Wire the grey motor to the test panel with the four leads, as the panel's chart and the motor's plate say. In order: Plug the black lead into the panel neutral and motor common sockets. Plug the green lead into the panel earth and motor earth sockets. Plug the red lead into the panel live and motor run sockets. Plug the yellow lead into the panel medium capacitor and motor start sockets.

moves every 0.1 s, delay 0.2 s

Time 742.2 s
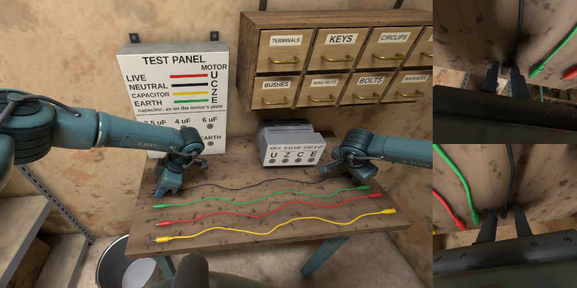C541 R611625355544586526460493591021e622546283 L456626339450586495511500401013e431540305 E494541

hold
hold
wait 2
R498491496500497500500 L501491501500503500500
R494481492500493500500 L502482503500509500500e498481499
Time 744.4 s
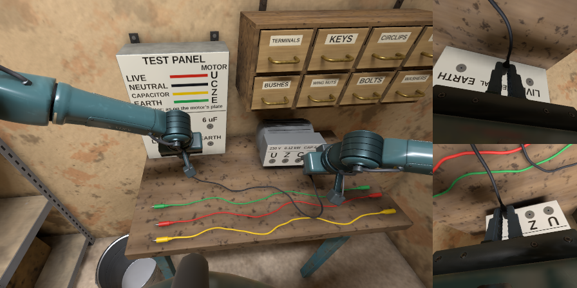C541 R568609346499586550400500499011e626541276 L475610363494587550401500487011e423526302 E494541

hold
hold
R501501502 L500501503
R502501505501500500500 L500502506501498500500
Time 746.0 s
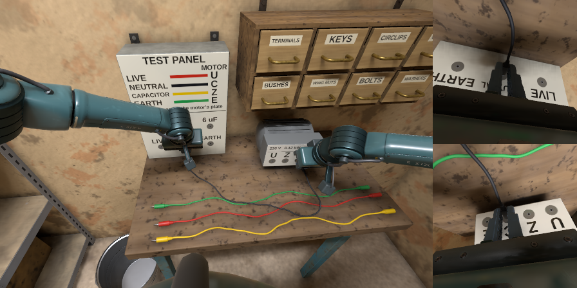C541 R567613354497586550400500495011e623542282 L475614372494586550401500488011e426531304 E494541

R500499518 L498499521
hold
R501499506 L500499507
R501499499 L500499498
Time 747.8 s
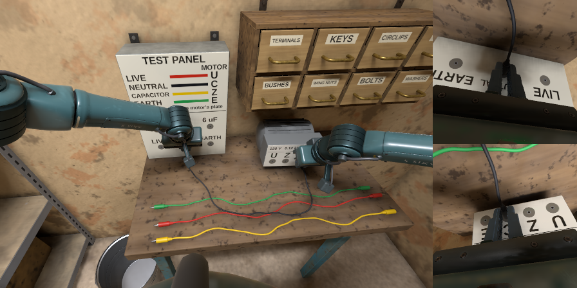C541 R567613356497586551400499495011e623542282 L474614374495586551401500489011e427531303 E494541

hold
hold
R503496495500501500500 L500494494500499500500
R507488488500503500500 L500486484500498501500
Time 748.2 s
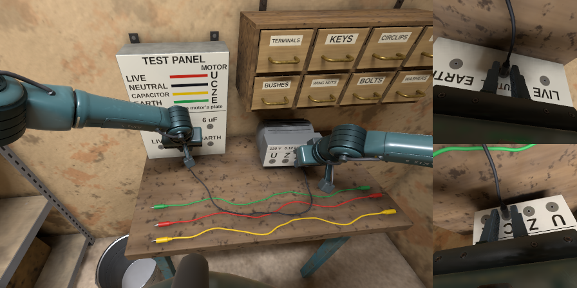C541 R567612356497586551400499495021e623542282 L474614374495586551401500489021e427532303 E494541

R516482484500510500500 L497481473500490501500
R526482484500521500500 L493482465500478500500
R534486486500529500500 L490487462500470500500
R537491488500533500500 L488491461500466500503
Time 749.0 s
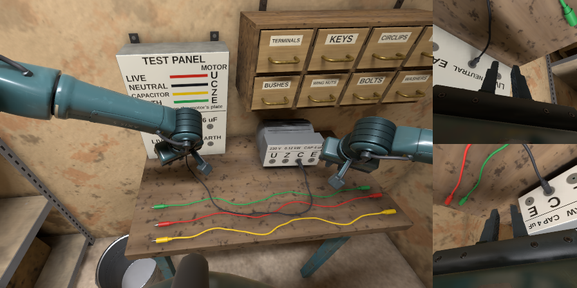C541 R588604346525586544413499550020e628541273 L469605350468586539423500436024e426522302 E494541

R539505494500534500500 L488506464500465500500e505503502
R536508495500533499500 L489508467500465500500
R531510496500532499500 L490511472499466500500
R526512497500531500500 L492512477499468500500
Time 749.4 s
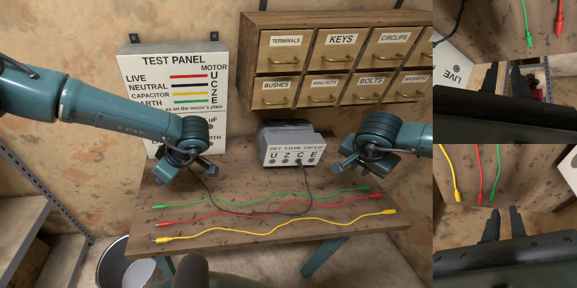C541 R604605343542586527448499585018e628541272 L464607335453586519463501407024e428522302 E494541

R520513499500526500500e493502514 L494513484500474500500
R514515501500518500500e493501513 L496515491500482500500
R507512503500509500500 L497512497500490500500
L499506499500496500500
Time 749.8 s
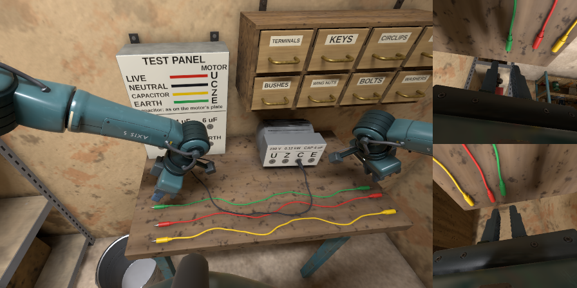C541 R615611342550586506488500599018e626542278 L460613326450586497506500400024e427529303 E494541

R500501500
R500499499500500500500
R500500500
R500505500 L500504501
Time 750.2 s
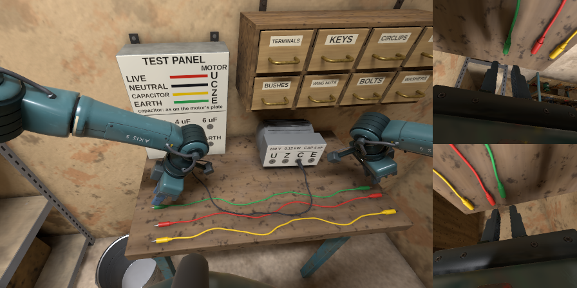C541 R616613342550586505491500600018e625543279 L460614325450586495510500401024e428530304 E494541

R499512500500499500500 L501510501
R499519500 L501518501500499499500
R499525500500499500500 L501524501
R500524500500499500500 L500524501501499500500
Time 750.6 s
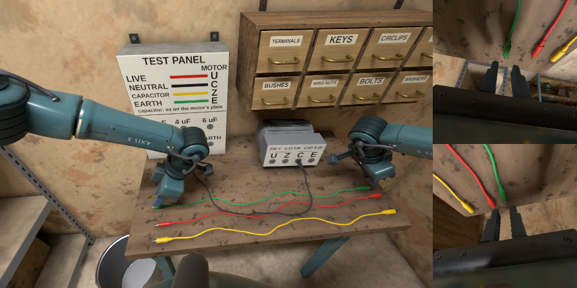C541 R615616342550586505490500600018e625543279 L460617326450586495510500400024e428531304 E494541

R500519500 L500519500
R500511500 L500512500
hold
R500501500
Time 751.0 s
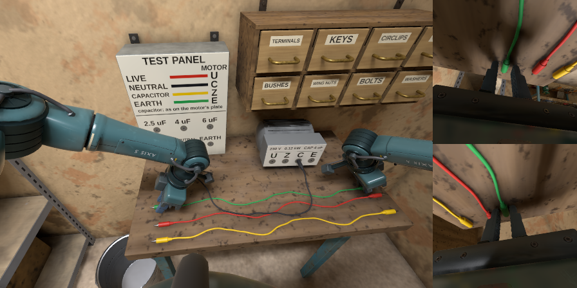C541 R615625342550586505489500599018e623546281 L460626326450587495511500401024e430537304 E494541

R500501500500500500482 L500501500500500500477
hold
hold
hold
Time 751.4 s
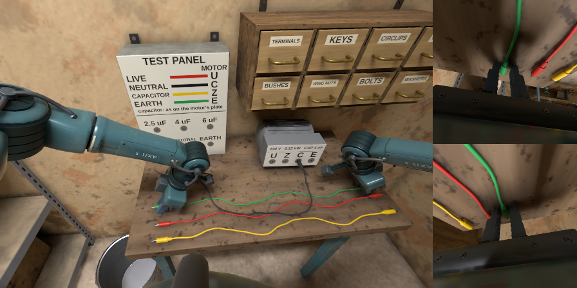C541 R615625342550586506489500599013e623547282 L461626326450587495511500401014e430538305 E494541

hold
hold
R498491500500496500500 L502491504500504500500
R495481500500491500500 L505481507500510500500
R489474500500482501500 L510474512500519500500
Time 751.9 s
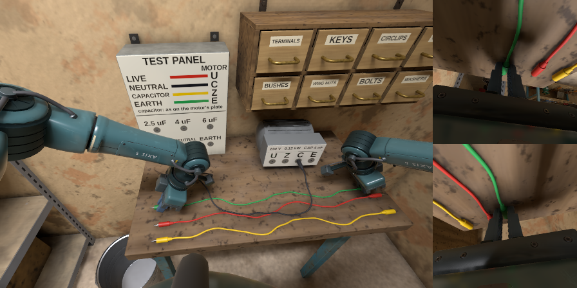C541 R615625342550586506489500599011e623547282 L461626326450587495511500401011e430538305 E494541

R484476500499474500500 L515476516500527500500
R479480500499469500500 L521479522500532500500
R474482500500467500500 L526482526500535500500
R470485500500467500500 L530485529499535500500
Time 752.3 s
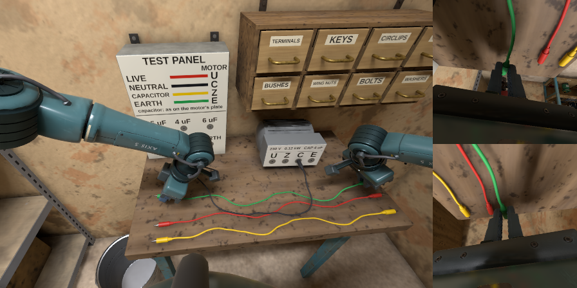C541 R611617342547587517466500594011e627544276 L464618330451587507486500401011e431532304 E494541

R467488501500467500500 L533488532499535500500
R466492502499467501500 L534491535500535500500e514493500
R466494503499467501500 L533494535500535500500
R467497504500466500500 L532497535500535500500
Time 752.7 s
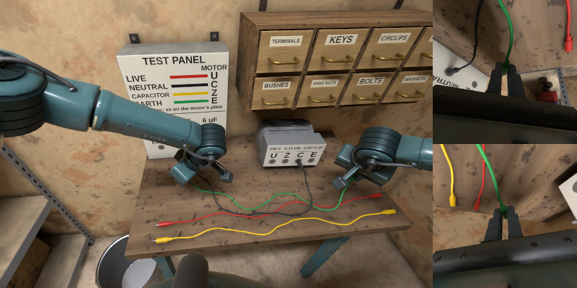C541 R599610342534586537426500568011e630542270 L476611342460587530440500420011e437527305 E494541

R469500506500467500500 L530500535500535499500
R472503508500468500500 L527503534500534499500
R477505511500471500500 L522505531500530500500
R484507514500480500500e497498510 L515507528500521500500
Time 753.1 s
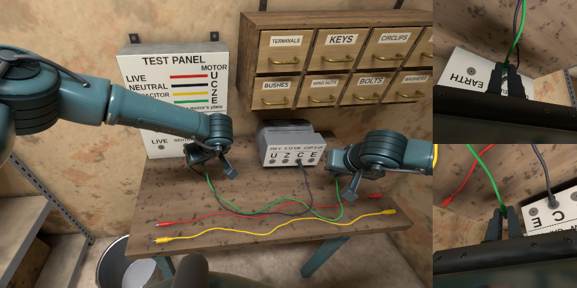C541 R586609344513587548403500526011e630542267 L489609357479587545409500459011e440527305 E494541

R490507515500490500500e494498514 L508508523500510500500
R495504511e496499510 L503505514500503499500
L501502505
L500500500500500500500
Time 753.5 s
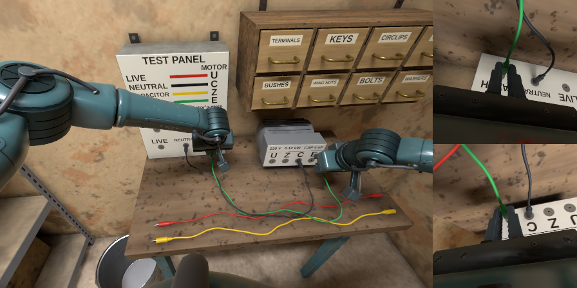C541 R578611349498586550400500496011e629541271 L496612369494587550401500488011e442532305 E494541

hold
R500501500 L500500500
R500503504500500501500 L499501503
R499504507 L499503506
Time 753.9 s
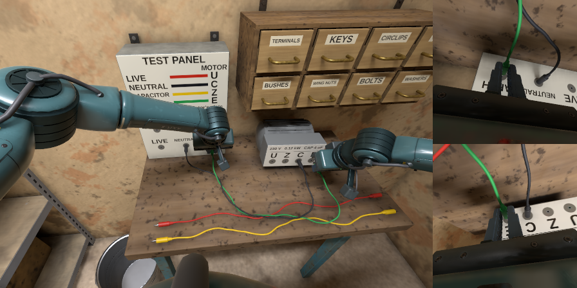C541 R578611350498586550400500496011e629542272 L496612370495587550401500489011e443533306 E494541

R500504508 L499504506
R500503506 L499503506
R500501507 L498501506
R499500508 L499500507
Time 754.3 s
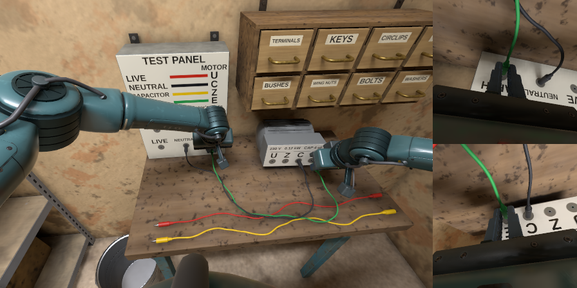C541 R578613353497586550400499496011e628542273 L496613372495587549401500489011e443534306 E494541

L499500506
hold
hold
R500500511 L498500512
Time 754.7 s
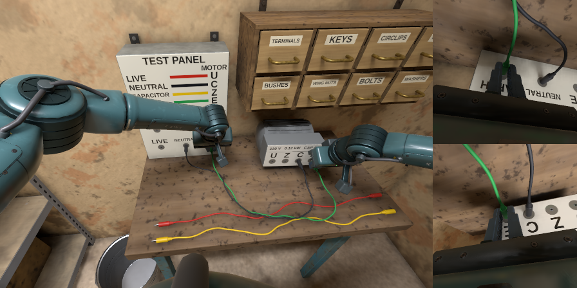C541 R578613355497586550400499496011e627542275 L496614374495587549401500489011e444536306 E494541

R499500519 L497499521
R500499518 L498499520
R500499512 L498500516
R500499505 L499499508
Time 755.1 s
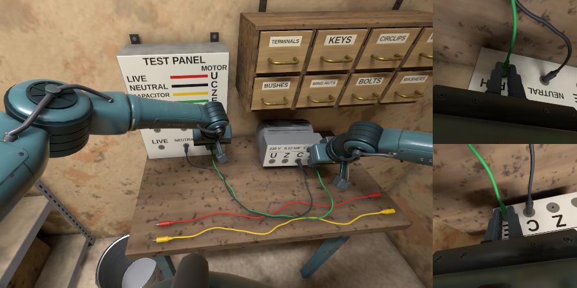C541 R578613358498587548400499496011e626542279 L495614378494588547401500489011e446538307 E494541

R501499498 L499499500
R500499496 L499499498
hold
hold
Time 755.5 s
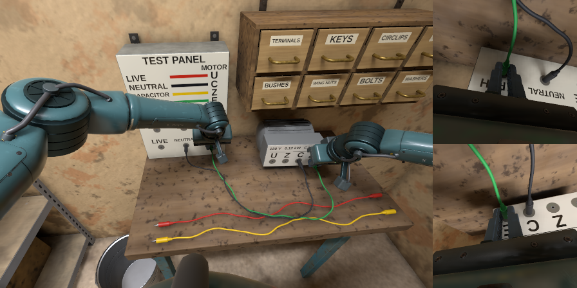C541 R578613356497586550400499496011e626542276 L495614376495587549401500489011e445536305 E494541

R500499499 B500500500
hold
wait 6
R500499499500500500510 L500499499501500501510
hold
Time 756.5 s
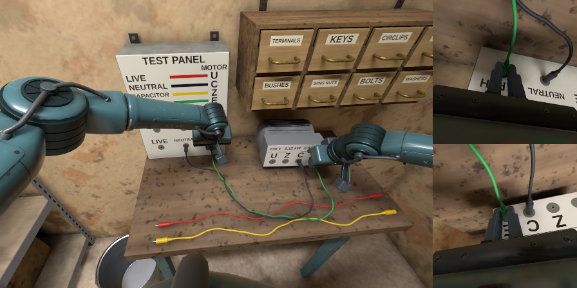C541 R578613356497586550400499496011e626542276 L495614376495587549401500489011e444537306 E494541

R500500500 L501500499500500500500
hold
hold
R502495495 L499495494500499500500
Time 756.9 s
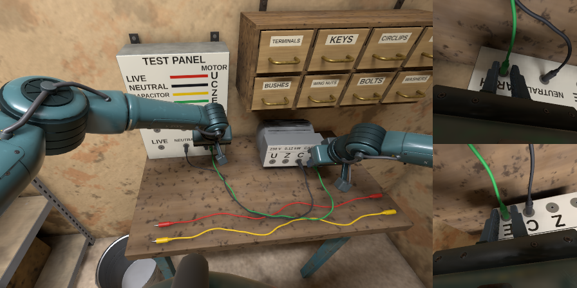C541 R578613356497586550400499496021e626542276 L495613376495587550401500489021e445536306 E494541

R506487487500501500500 L498488484500498500500
R514481482500509500500 L492482472500490500500
R523481479500520500500 L485482460500479500500
R530486480500529500500 L480486453500471500500
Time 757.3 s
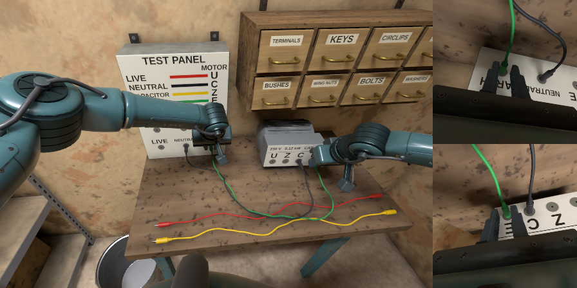C541 R579611354498586550400499496021e628542273 L495611373494587550401500488021e443534305 E494541

R533490482500533500500 L477491450500467501500
R535495484500534500500 L475495449500465501500
R537498484500534499503 L473497447500464500503
R538501485500534500500 L473500447500464500500
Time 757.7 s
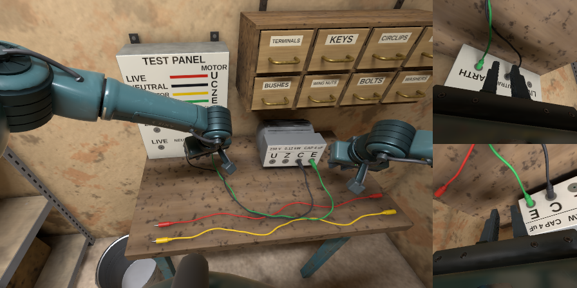C541 R590605346515587548405499532021e631541266 L488605355477587544411500454021e439525304 E494541

R537503485500534500500 L473503447500464500500
R536506487500534500500 L474506450500464500500e493499499
R533508488500534500500 L476509454499464500500e493504500
R529510490500534500500 L479511460499465501500
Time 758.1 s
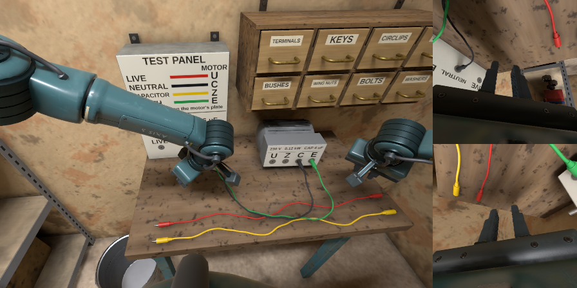C541 R607605338538587533436499577024e632541264 L476605331457587525450501413024e435522303 E494541

R524512493500532499500 L482513466499467500500
R517514496500526499500 L486514475500473500500
R511515500500517500500e495500514 L491515485500481500500
R507512501500509500500 L495512493500489500500
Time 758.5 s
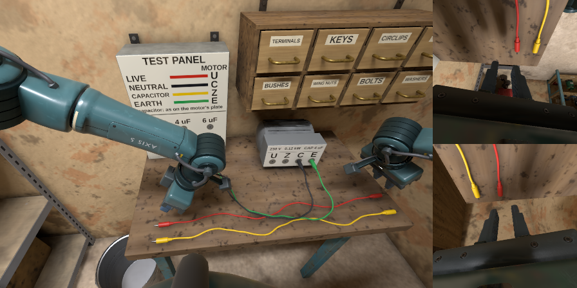C541 R618609335548587514474499596024e630542267 L469609316451587505491500400024e432525304 E494541

R503505501500504500500
hold
hold
hold
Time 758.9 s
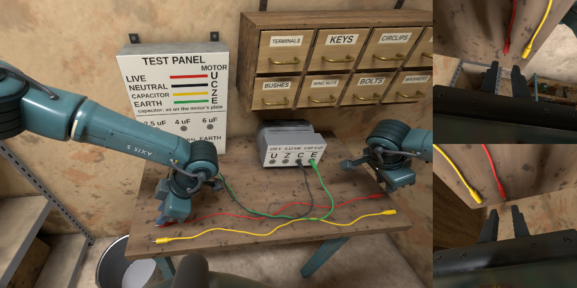C541 R621613335550587505491499600024e629542271 L466614312451587495510500400024e430529304 E494541

hold
R499507500500498500500 L501507502500499501500
R499515501500497500500 L501515503500497501500
R499523501499496500500 L501523502500496500500
R499525501500496500500 L501525501500496500500
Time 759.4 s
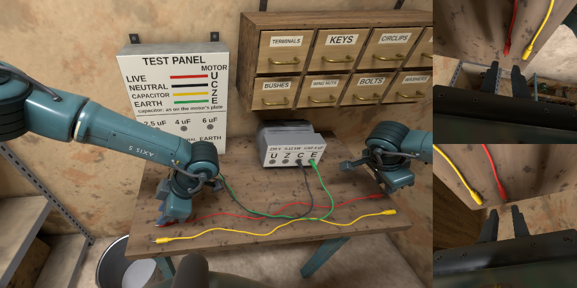C541 R621615335550587506489499599024e629542271 L466616313450586495511500401024e430529304 E494541

R499522499500497500500 L501522500
R500516499 L500516500
R500508500 L500508500
hold
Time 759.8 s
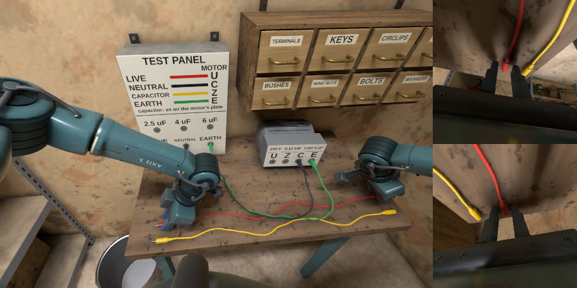C541 R620624335549587508485500599024e628545273 L467625313450586492515500401024e433536305 E494541

hold
R499501500500500500476 L500501500500500500476
hold
hold
L500501501
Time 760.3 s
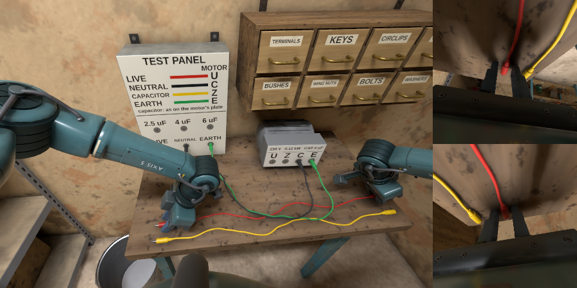C541 R620625335550586508485500599018e628545274 L467626313450586492515500401016e433537305 E494541

hold
hold
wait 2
R496491500499496500500 L499491503500504500500
R490481501499491500500 L497481507500510500500
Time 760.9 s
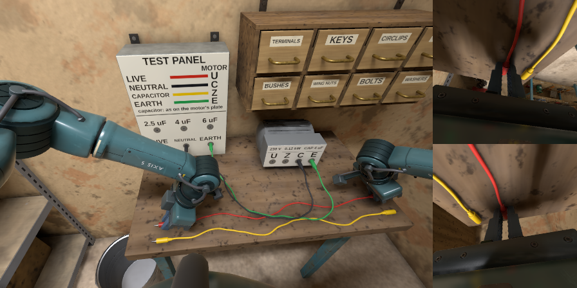C541 R620625335550586508485499599011e628545274 L467626313450586492515500401011e433538305 E494541

R478474503500482501500 L495475514500520499500
R468476503500475501500 L494476521500528500500
R456479504500470500500 L492479528500533500500
R447482504500468500500 L490482532500535500500
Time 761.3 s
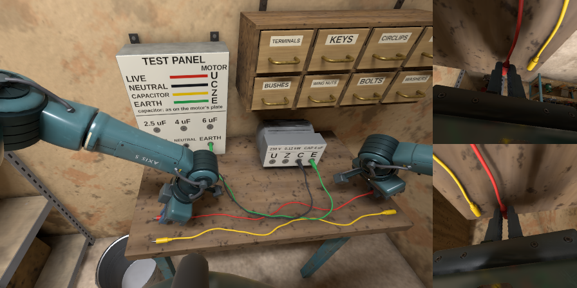C541 R616619336548587514472500596011e629544271 L466620316450586500501500400011e431532304 E494541

R439485505500468500500 L489485537500535500500
R435488505500468500500e491497520 L489488540500536501500
R433492506500468500500e487497526 L489492542500536501500
R433494508500467501500e485498527 L490494542500536500500
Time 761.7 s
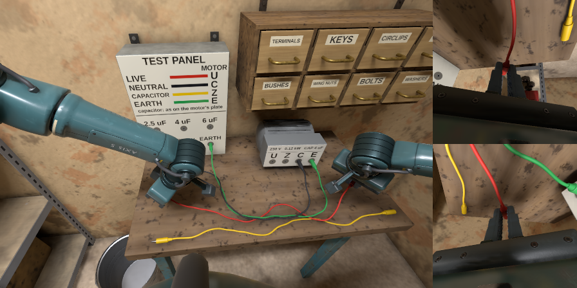C541 R595611337537587534433500574011e628543272 L462612329456587524453500412011e425524302 E494541

R435497509500467501500e483500528 L491496542499536500500e471499489
R439499510500468501500 L492499542499535500500e471508490
R447503511500469500500 L493503540500534500500e474512491
R455505514500472500500 L494505537500532500500e476519492
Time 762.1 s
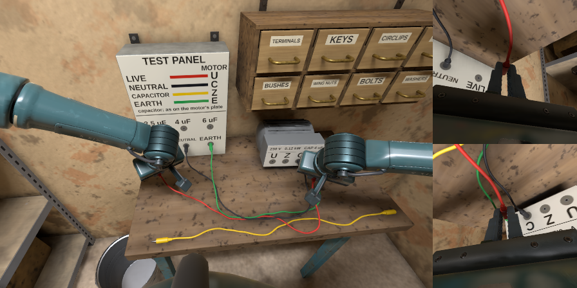C541 R564609341515586548405500530011e620542286 L457609349476587544412500452011e412522297 E494541

R469507516500481500500 L496506531500522500500
R481507516499491501500 L496507525500511500500
R492505510500497501500 L498505515
R498502504
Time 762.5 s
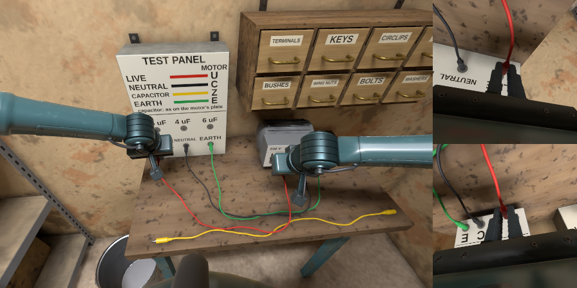C541 R549610346499586550400501498011e616542292 L455611362493587550401500486011e406527295 E494541

hold
hold
L500500500
L500500501
